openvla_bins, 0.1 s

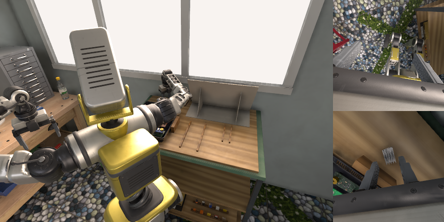R -3 -99 1388, -4 74 67, 85 -33 42, 42. L -513 120 750, 5 83 56, 79 -37 48, 110. Base. Camera 768, -5 -83 -56

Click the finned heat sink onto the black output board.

129 132 132 127 125 126 97 128 128 128 128 128 128 255 128 128 128
